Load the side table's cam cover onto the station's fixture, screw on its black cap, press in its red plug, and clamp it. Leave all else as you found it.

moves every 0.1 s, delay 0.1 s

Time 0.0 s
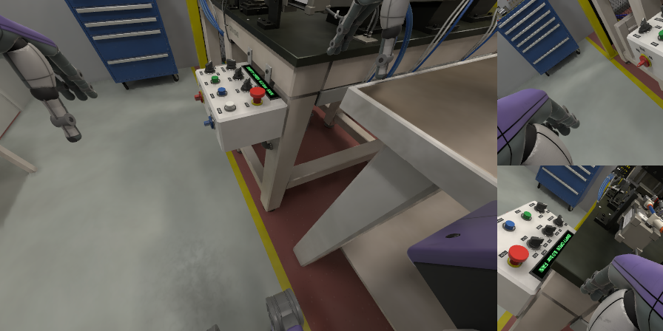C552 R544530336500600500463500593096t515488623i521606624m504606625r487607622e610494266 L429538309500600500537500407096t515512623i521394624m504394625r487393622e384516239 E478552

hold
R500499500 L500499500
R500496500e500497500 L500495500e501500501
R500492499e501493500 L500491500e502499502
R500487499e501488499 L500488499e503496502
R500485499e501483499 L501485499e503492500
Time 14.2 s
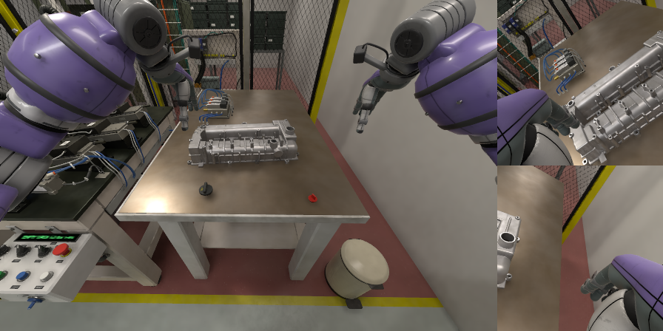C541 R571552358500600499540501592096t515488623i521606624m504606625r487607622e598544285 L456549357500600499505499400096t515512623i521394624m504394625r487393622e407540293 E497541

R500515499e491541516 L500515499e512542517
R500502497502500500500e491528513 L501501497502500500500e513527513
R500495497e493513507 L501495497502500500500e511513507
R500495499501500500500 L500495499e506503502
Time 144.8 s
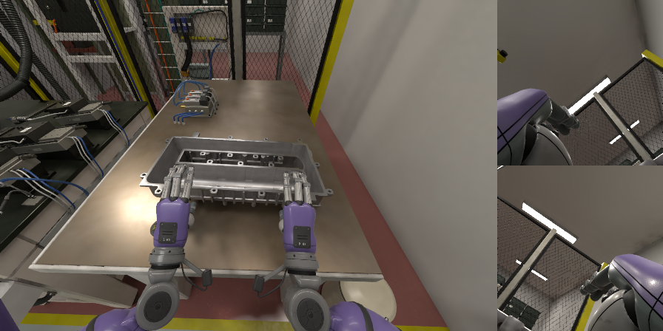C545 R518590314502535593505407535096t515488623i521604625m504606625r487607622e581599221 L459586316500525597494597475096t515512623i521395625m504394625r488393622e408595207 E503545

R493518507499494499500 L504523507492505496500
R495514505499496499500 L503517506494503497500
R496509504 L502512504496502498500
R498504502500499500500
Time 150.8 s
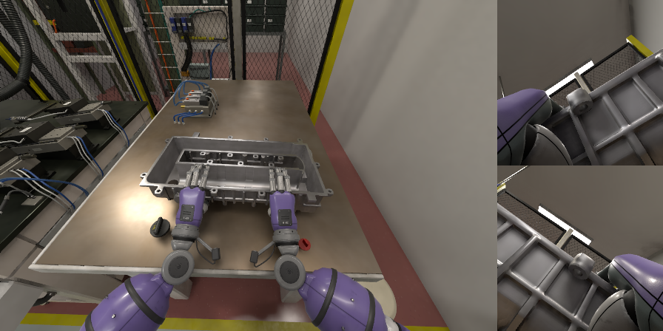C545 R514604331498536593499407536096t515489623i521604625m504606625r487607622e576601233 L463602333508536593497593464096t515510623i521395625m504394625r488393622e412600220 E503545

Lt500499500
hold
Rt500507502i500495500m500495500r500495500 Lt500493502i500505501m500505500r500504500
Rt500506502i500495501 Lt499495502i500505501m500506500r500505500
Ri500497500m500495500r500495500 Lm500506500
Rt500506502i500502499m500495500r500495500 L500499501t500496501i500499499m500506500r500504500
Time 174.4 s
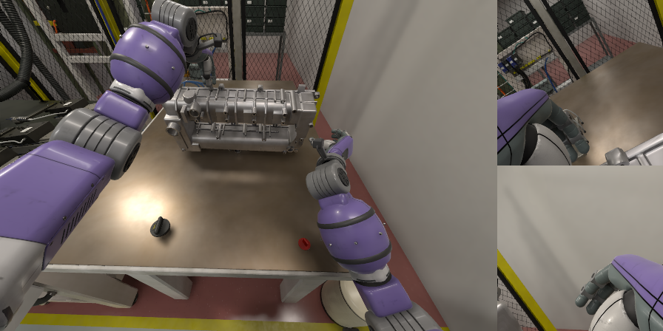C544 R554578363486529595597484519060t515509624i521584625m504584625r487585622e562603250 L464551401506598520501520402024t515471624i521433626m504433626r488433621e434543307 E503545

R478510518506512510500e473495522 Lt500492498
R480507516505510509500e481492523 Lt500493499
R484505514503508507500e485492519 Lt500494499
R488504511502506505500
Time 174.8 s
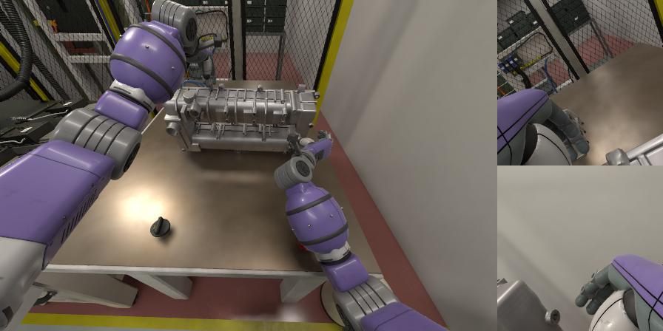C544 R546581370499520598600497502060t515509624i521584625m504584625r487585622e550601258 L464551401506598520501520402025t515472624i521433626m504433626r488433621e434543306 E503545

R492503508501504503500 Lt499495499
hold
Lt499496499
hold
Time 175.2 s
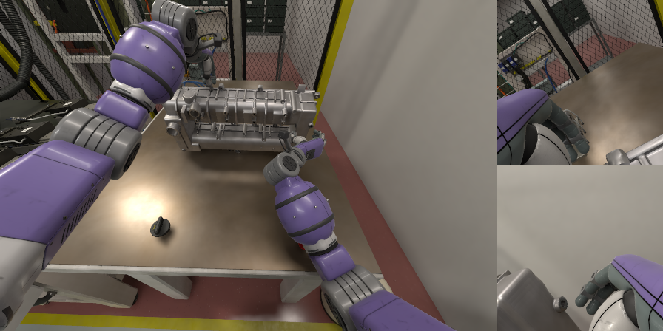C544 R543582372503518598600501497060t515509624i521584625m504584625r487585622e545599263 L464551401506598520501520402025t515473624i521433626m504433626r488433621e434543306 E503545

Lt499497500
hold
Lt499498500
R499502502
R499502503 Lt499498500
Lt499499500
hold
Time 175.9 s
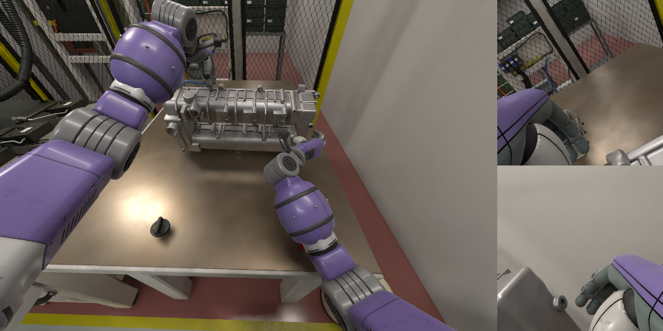C544 R543582372503518598600501497060t515509624i521584625m504584625r487585622e545599263 L464551401506598520501520402026t515473624i521433626m504433626r488433621e434543306 E503545

R500501501 Lt499499500
R500502502501500500500 Lt499500500
R499505504502500500500
R498508508502501500500
R498509512503502500500
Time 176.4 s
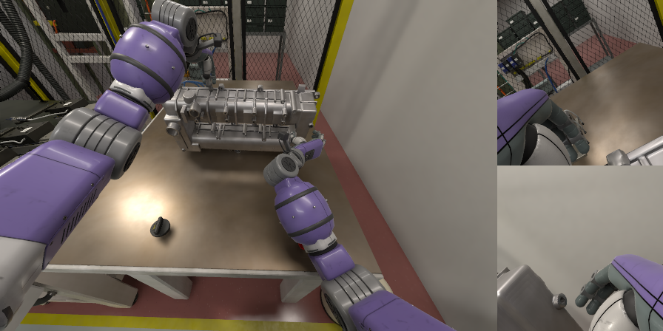C544 R543583373503517599600501497060t515509624i521584625m504584625r487585622e545599263 L464551401506598520501520402026t515474624i521433626m504433626r488433621e434543306 E503545

R499508515 Lt500501501
R500506518501501500500
R501504520
R501504521
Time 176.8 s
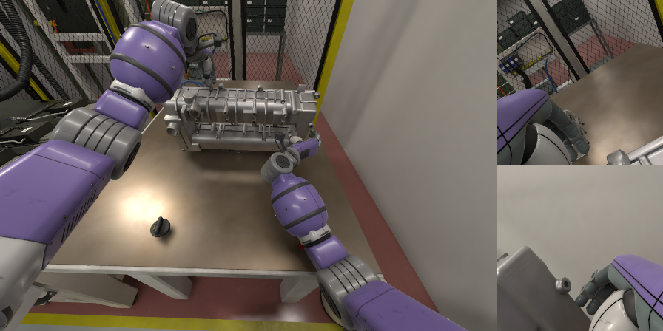C544 R543586379505514599600501495060t515509624i521584625m504584625r487585622e543597266 L464551401506598520501520402027t515474624i521433626m504433626r488433621e434543306 E503545

R501504521 Lt499501500
R500504519
R500503516 Lt499502500
R501502512
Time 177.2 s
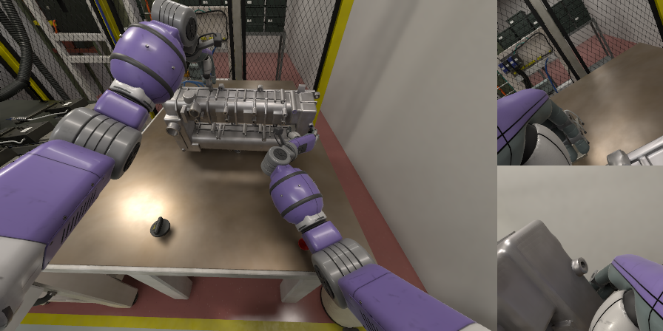C544 R543587387505514599600501495060t515509624i521584625m504584625r487585622e541593273 L464551401506598520501520402027t515475624i521433626m504433626r488433621e434543306 E503545

R501501509
R500502505
hold
Lt499502501
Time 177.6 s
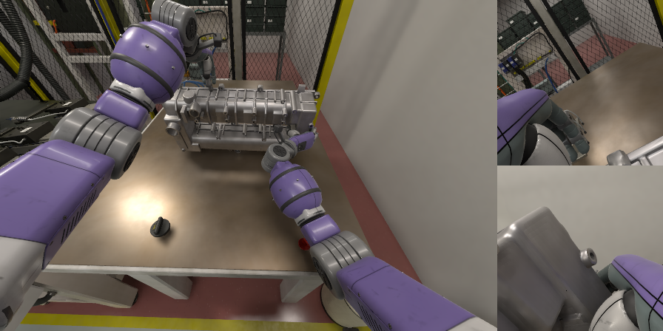C544 R543587390505514599600501495060t515509624i521584625m504584625r487585622e540590276 L464551401506598520501520402027t515475624i521433626m504433626r488433621e434543306 E503545

hold
R500501502
R500501503
R500501504
R500501504 Lt499503501
R500501504
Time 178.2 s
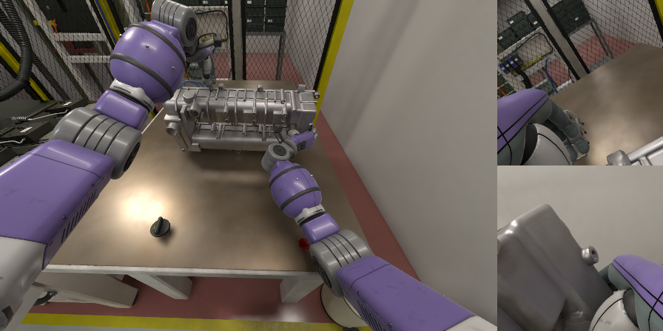C544 R544587391505514599600501495060t515509624i521584625m504584625r487585622e540590276 L464551401506598520501520402027t515475624i521433626m504433626r488433621e434543306 E503545

R499502504
R499502505
R500501505
R501501505
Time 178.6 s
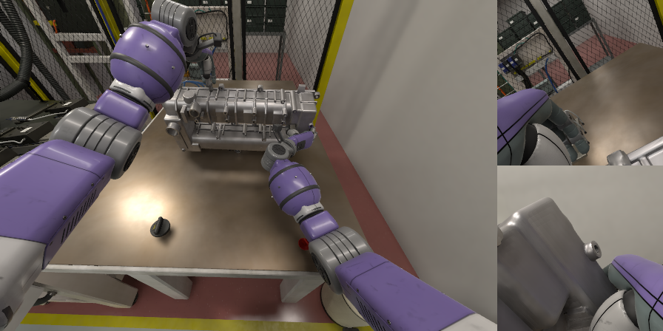C544 R543588392505514599600501495060t515509624i521584625m504584625r487585622e540589277 L464551401506598520501520402027t515475625i521433626m504433626r488433621e434543306 E503545

R501501505t501500500
R500501501 L500501502500500500500
hold
Lt499502500
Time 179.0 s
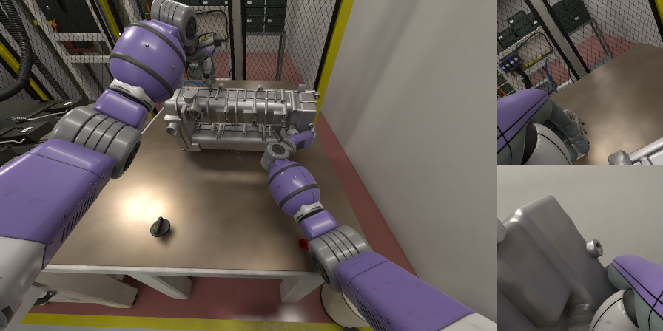C545 R543588392505514599600501495061t515509624i521584625m504584625r487585622e539588277 L464550401507598520501520402030t515478625i521433626m504433626r488433621e435542306 E503545

hold
R501500500 Lt499498499
hold
Lt500497499
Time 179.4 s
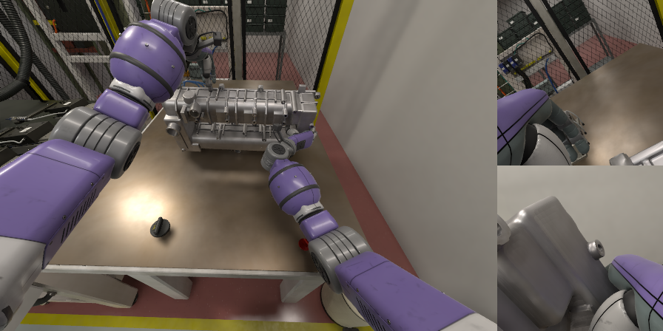C545 R543588392505514599600501495061t515509624i521584625m504584625r487585622e539589277 L464550401506598520501520402032t514479625i521433626m504433626r488433621e435543306 E503545

Lt500496500
Lt500496500
Rt500501500 Lt500495500
Lt500495499
hold
Rt500501501
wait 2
Lt500496500
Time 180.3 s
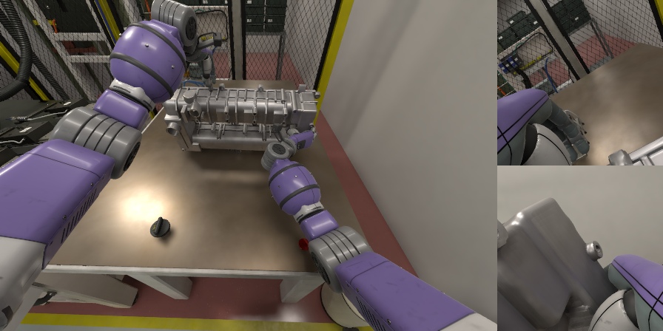C545 R543588392505514599600501495060t515509625i521584625m504584625r487585622e540589277 L464551401506598520501520402028t515476624i521433626m504433626r488433621e435543306 E503545

hold
Rt499500499
Lt500497499
hold
Rt500499500
hold
Lt500498500
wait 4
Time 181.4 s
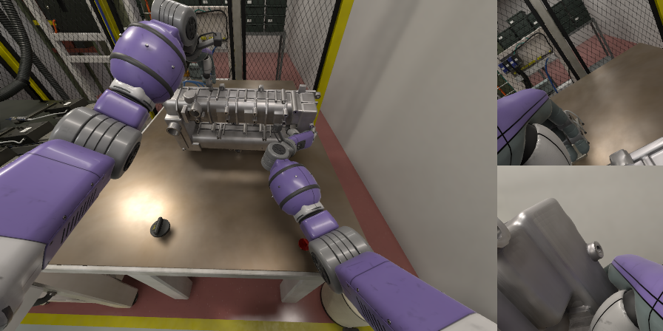C545 R543588392505514599600501495060t515509624i521584625m504584625r487585622e540589277 L464551401506598520501520402028t515476625i521433626m504433626r488433621e434543306 E503545

hold
Lt499497500
hold
hold
Lt498498499
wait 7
Lt499498500
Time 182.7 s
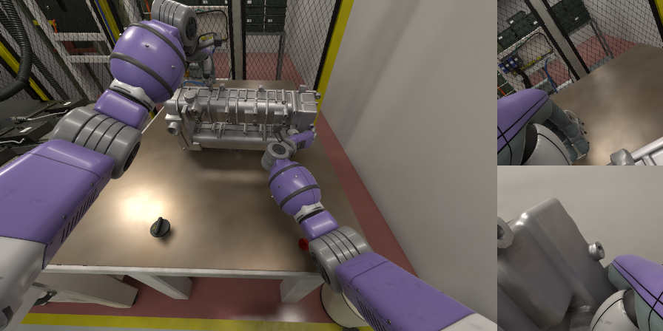C545 R543588392505514599600501495060t515509624i521584625m504584625r487585622e540589277 L464551401506598520501520402028t515476624i521433626m504433626r488433621e434543306 E503545

hold
hold
Ri499501500
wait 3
Lt500498500
hold
Ri501500501
hold
Ri501499500
hold
Rt501503500i500502500m500499500r500497500
Rt501509500i500499500m500497500r500496500 L500503501
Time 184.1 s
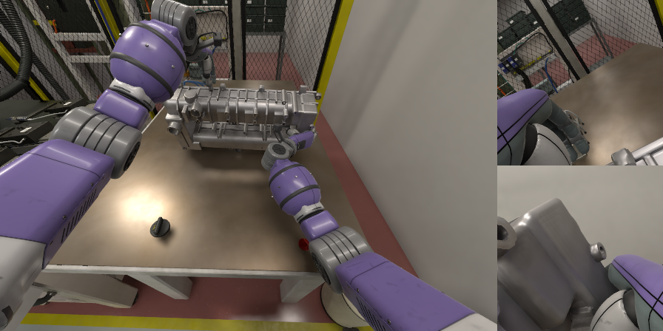C545 R543588392505514599600501495061t515509624i521585626m504584625r487585622e540589277 L464551401506598520501520402028t515476625i521433626m504433626r488433621e434543306 E503545

Rt501510500 L500505502
R500500500500500500500t500504500i500499500 L500507502
R500500499t500503500i500497500m500496500r500495500e504500500 L500508502
R500500498t500501500e507500500 L500508502t499500500
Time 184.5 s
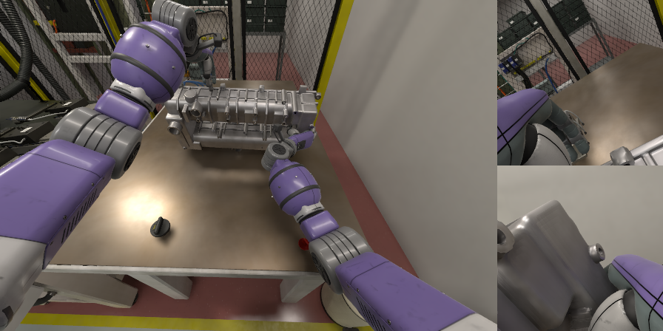C544 R543588392505514599600501495051t516517624i521584626m504581625r487581622e540589277 L464551401506598520501520402026t515473624i521433626m504433626r488433621e435543306 E503545

R500500499t500492500i500500499m500503500r500505500e507500500 L500508502t499502500
Ri500502500m500506500r501507500e504501500 L500508502
R499500500 Lt500504501
Rm500502500r500502500 Lt500505501
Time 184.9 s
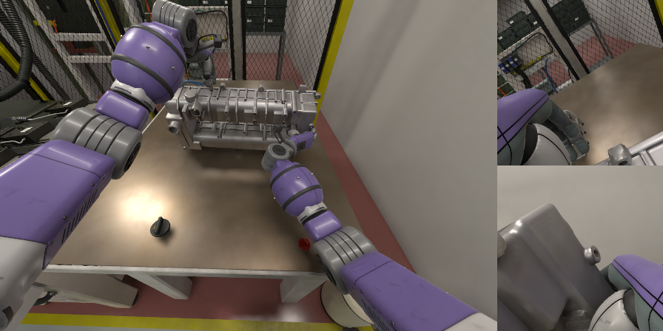C544 R543588391505514599600501495058t515511625i521584625m504584626r488584622e542589277 L464551401507598520501520402024t515471623i521433626m504433626r488433621e435543306 E503545

R500501501t500502500i500499500m500499500r500499500 Lt500506502
Rt500506500i500496500m500495500r500495500 Lt500507502
Ri500496500m500495500 Lt500507502
Rt500504500i500495500m500495500r500495500 Lt500507501
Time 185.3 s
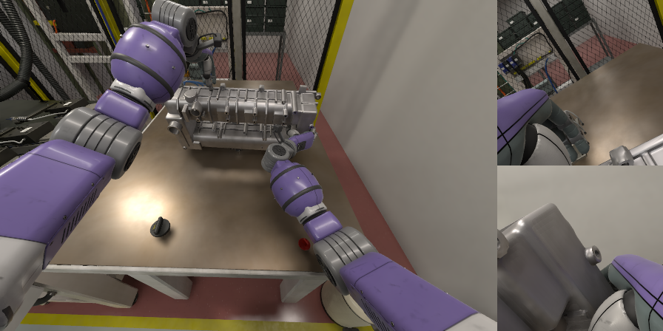C544 R543588391505514599600501495054t515513625i521582626m504582626r488582622e542589277 L464551401507598520501520402026t515473624i521433626m504433626r488433621e435543306 E503545

Rt500504500i500495500m500495500r500495500
Ri500495500m500498500r500495500 Lt500506501
Rt499504500i499500500m500500499r500495500
Rt499504500i500501500r500501500 Lt500505501
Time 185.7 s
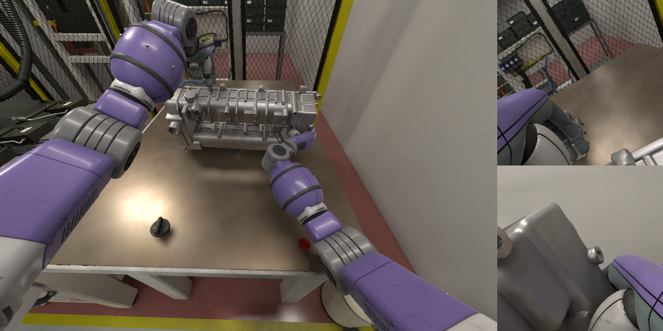C544 R544588391505514599600501495046t516518625i521578626m504578626r488577622e542589277 L464551401506598520501520402028t515476624i521433626m504433626r488433621e435543306 E503545

Rt500504500m500501500
Rt500504500
Rt500504500 Lt500504501
Rt500504500
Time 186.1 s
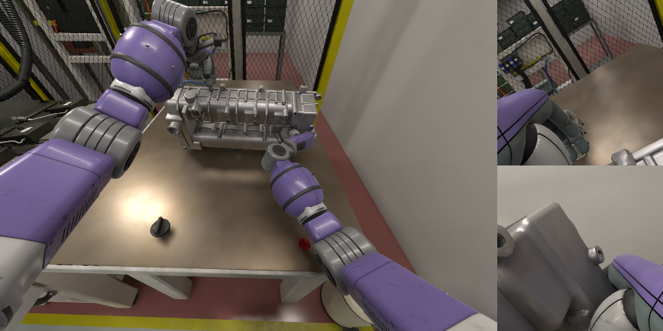C544 R543588391505514599600501495043t515522625i521580626m504580625r488579622e542589277 L464551401507598520501520402029t515476624i521433626m504433626r488433621e435542306 E503545

Rt500504500
Rt500501500i500498500m500499500
Rt502518495i499487498m500493499r500496499 Lt500504501
Rt504533486i499477495m500488497r500494499
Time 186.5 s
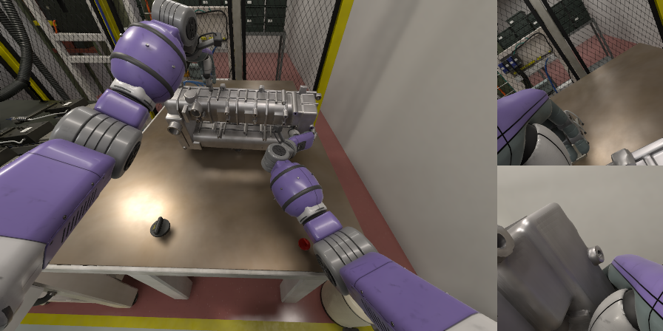C544 R543588391505514599600501495039t515526624i521580626m504580625r488579622e542589277 L464551401506598520501520402028t515476624i521433626m504433626r488433621e435542306 E503545

Rt505540480i499472493m501485496r500492499
Rr500492499
Rt505539480i499471492m501484496 Lt500504501
Rr501492499
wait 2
R500500502499500501500 L499509503t500504501
R499499503497500501500 L499509504
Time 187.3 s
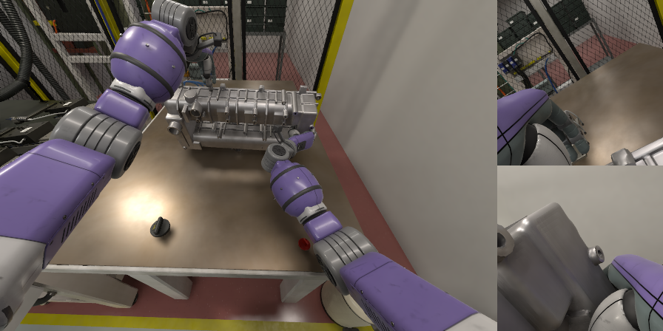C544 R543588391505514599600501495033t515530624i520577625m504578625r488578622e542589277 L464551401506598520501520402028t515476624i521433626m504433626r488433621e435542306 E503545

R499499503495500501500 L499509505
R499499503494500501500 L499508505
R500499503494499501500 L500507504
R500499503494499501500 L500507504t499505501
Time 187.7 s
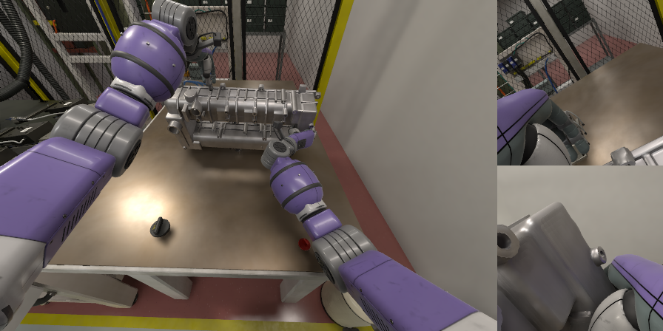C544 R543587391505519598600501495033t515530624i520577625m504578625r488578622e541588278 L463551402506598520501520402027t515475624i521433626m504433626r488433621e435542306 E503545

R500499503493500501500 L500507504
R500499503494500502500 L500506504
R500499503495500502500
Lt500505501
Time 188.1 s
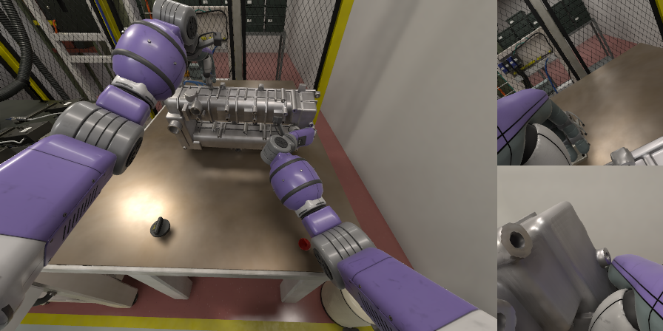C544 R543587392505525597600500495033t516530623i520578625m505578626r488578622e541587279 L463551404507598520501520402028t515475625i521433626m504433626r488433621e436540307 E503545

R500500502t504538480i500471492m500484495r500491498
hold
L499507501
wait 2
L500503500
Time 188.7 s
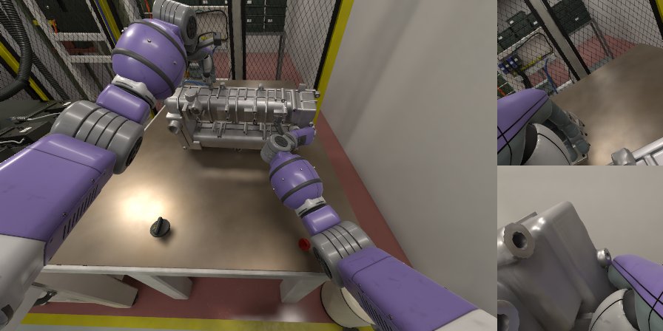C545 R543587392505526596600500495033t516530623i522577625m504578626r488578622e541587279 L463551404507598520501520402028t515476625i521433626m504433626r488433621e436540307 E503545

R500500501496500501500 L500498498
L502490494501499499500t499504500
R500500501496499502500 L505483489502498498500t500499500
L513483486504495495500t500495499
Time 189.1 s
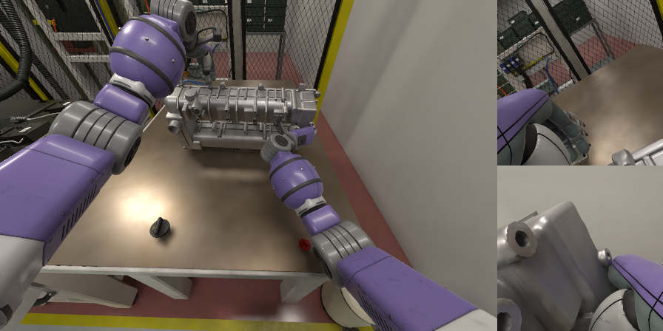C545 R543587392505527596600500495033t516530623i522577625m504578626r488578622e541587279 L464548402507598521502521402032t515480625i521433626m504433626r488433621e436540306 E503545

L520486484506493491500t500497500i500497500m500497500r499496500
L523488482507490489500t500505500i500491500m500491500r499491500
L522488479508489488500t500512500i500486500m500486500r500487500
Rt503538481 L520490476509489488500t500516500i500484500m500484500r500485500
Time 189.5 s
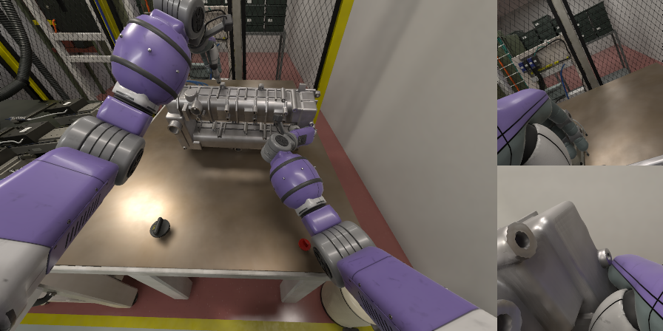C545 R543587392505527596600500495033t516530623i522577625m504578626r488578622e541587279 L472541395516594531517529406038t515480625i521427626m504427626r487426622e435546305 E503545

L516493474509488488500t500517499i500483499m500483499r500483500
L511497473508488488500t500517499i500484499m500484499r500483500
L507501471508489488500i500489500m500489500
L501506469508489488500e494529487
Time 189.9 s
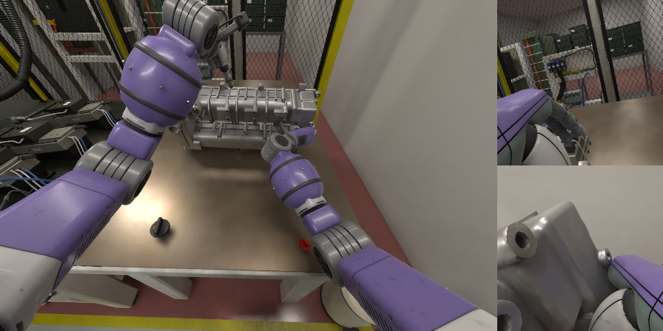C545 R543587392505527596600500495033t516530623i522577625m504578626r488578622e541587279 L478538384525585547538536415080t515500624i521405625m504406625r487405622e435556302 E503545

L496510467509488487500e492531484
L490515466509488487500
L484519467508488488500
L478524469508488489500
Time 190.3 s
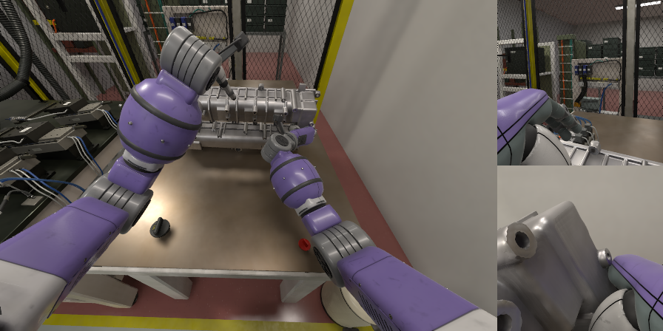C545 R543587392505527596600500495033t516530623i522577625m504578626r488578622e541587279 L476542371531572562558537428087t515504624i521402626m504403626r487402622e432570296 E503545

L473528470508488488500
L468532474509488488500
L465534478509488489500e476532454
L463536484509488488500e476528451
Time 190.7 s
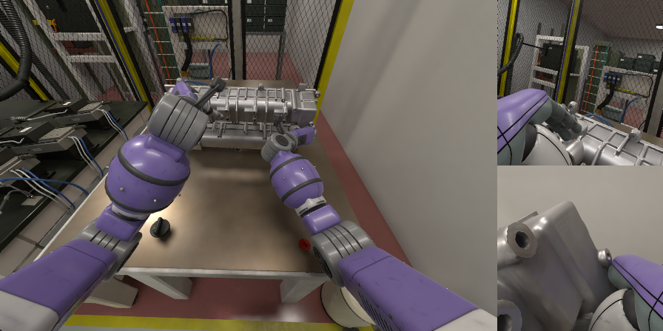C545 R543587392505527596600500495033t516530623i522577625m504578626r488578622e541587279 L464553360530557576576534444087t515504624i521402626m504403626r487402622e426586281 E503545

L462535490509489488500e480523452
L462535497509489489500e487519456
L462536503509488488500e493515462
L466533511509488488500e501511473
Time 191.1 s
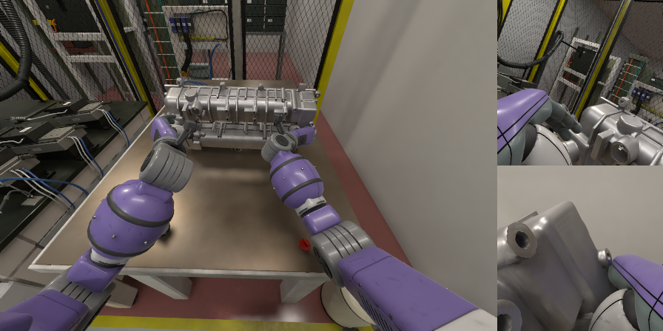C545 R543587392505527596600500495033t516530623i522577625m505578626r488578622e541587279 L448567357526541587589526462087t515504624i521402626m504403626r487402622e417596261 E503545

L469530517509488488500e508509484
L473527522509488488500e515508495
L476524526509489489500e519506504
Rt502538482r501491498 L481518527508490490500e520503511
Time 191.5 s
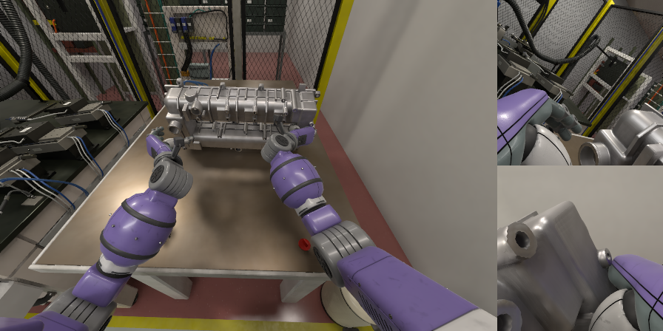C545 R543587392505527596600500495033t516530623i522577625m505578626r488578622e541587279 L435579365516525595597513480087t515504624i521402626m504403626r487402622e419600253 E503545

L486514525507491491500e519501515
L491509520505493493500
L494506515503496495500
L497503509502498497500
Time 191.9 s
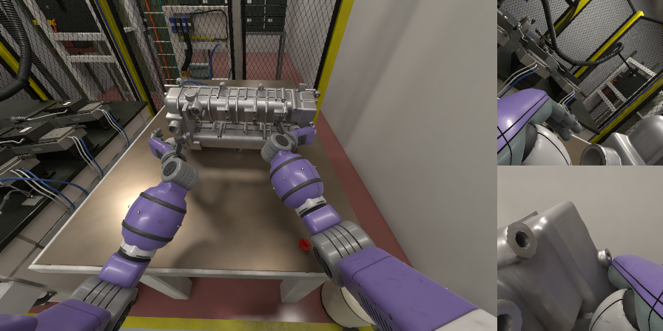C545 R543587392505527596600500495033t516530623i522577625m505578626r488578622e541587279 L429584375508515599600502492087t515504624i521402626m504403626r487402622e427601258 E503545

L499501503
hold
hold
L500501504
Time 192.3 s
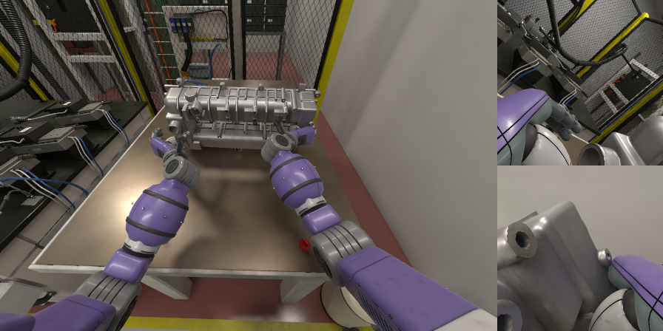C545 R543587392505527596600500495033t516530623i522577625m505578626r488578622e541587279 L429584376507514599600501493087t515504624i521402626m504403626r487402622e428600260 E503545

L501501509
L501501513
L501502516
L501503518
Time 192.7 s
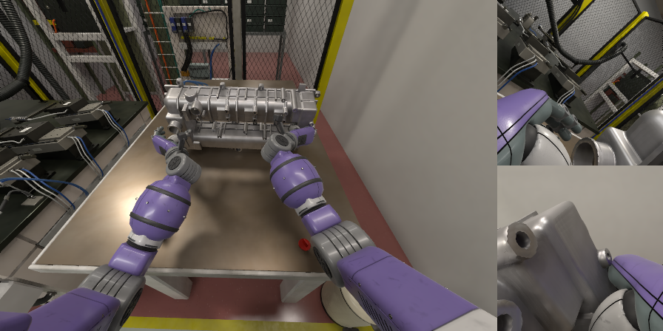C545 R543587392505527596600500495033t516530623i522577625m505578626r488578622e541587279 L429584381507514599600501493087t515504624i521402626m504403626r487402622e430599263 E503545

L501503520
L501503520
L501502519
L501502516e503491514
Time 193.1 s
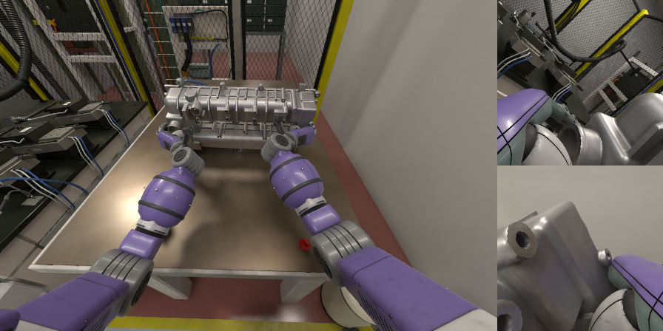C545 R543587392505527596600500495033t516530623i522577625m505578626r488578622e541587279 L430586389507514599600501493087t515504624i521402626m504403626r487402622e433597269 E503545

L501502513e502492512
L501501510e502494509
L501501507
Rt502537482i498472492m500483494
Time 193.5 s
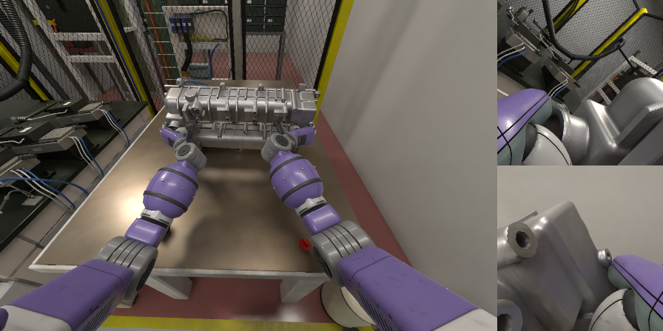C545 R543587392505527596600500495033t516530623i522577625m505578626r488578622e541587279 L430587394507514599600501493087t515504624i521402626m504403626r487402622e434593274 E503545

hold
hold
Lt500494501i500504500m500505500r500505500
hold
Lt500495500i500504500m500505500r500505500
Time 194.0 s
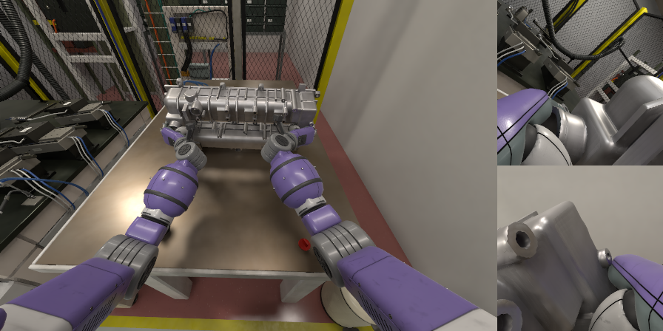C545 R543587392505527596600500495033t516530623i522577625m504578625r488577622e541587279 L430587395507514599600501493081t515501625i521405626m504405626r488405622e434593275 E503545

Lt500497500i500504500m500505500r500505500
Lt500497500m500505500r500505500
Lt500496500i500504500m500505500r500505500
Li500503500m500505500r500505500
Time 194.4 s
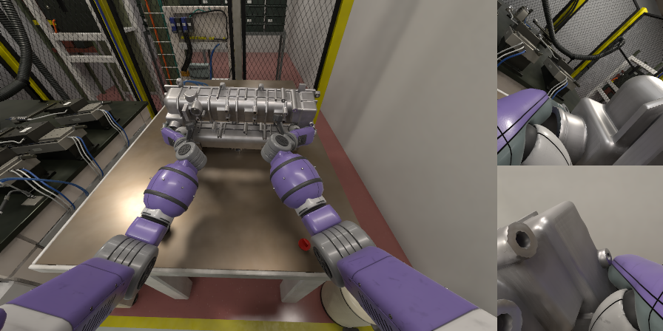C545 R543587392505527596600500495033t516530623i522577625m504578625r488577622e541587279 L430587395507514599600501493071t515497625i521410626m504411626r488411622e434593275 E503545

Lt500497500i500504500m500505500r500505500
Lt500497500i500504500m500505500r500505500
Lt500497500i500504500m500500499r500505500
Lt500497500i500504500m500499500r500499500
Lt500502500i500504500r500499500
Lt500494500m500502500r500501500
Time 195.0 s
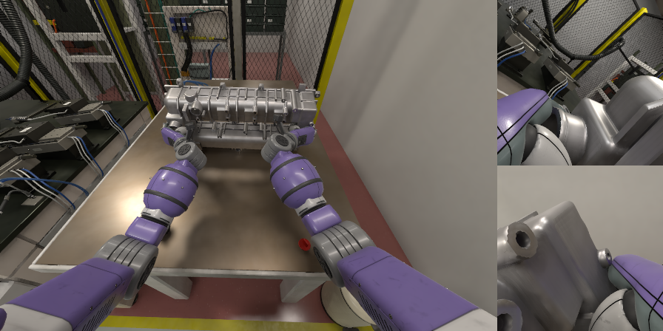C545 R543587392505527596600500495033t516530623i522577625m504578625r488577622e541587279 L430587395507514599600501493063t515493625i521416626m504415625r487416622e434593275 E503545

Lt501474497i500513499m500508499r500504500
Lt503457490i499524496m501513497r500506499
Lt504453486i499528495m501515497r500508499
Lt504452485i499530494m501517497
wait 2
Lm500517496
hold
R498500500t501537483 L501500500
R495500500 L504500500
R492500500 L507500500
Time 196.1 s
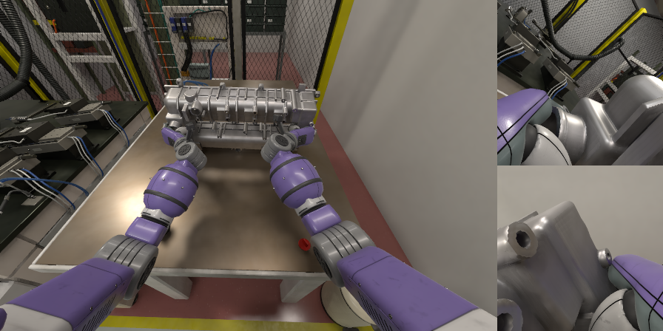C545 R543587392505527596600500495033t516530623i522577625m504578625r488578622e541587279 L430587395507514599600502493058t515489625i520417626m504416625r487416621e434593275 E503545

R490500500 L510500500
R487500501 L512500500
R485500501t505540479m500485496r500493499 L514500501t504455486i500533493m501520496
R483500501 L515500501t504455485i500532494m501519497r501507500
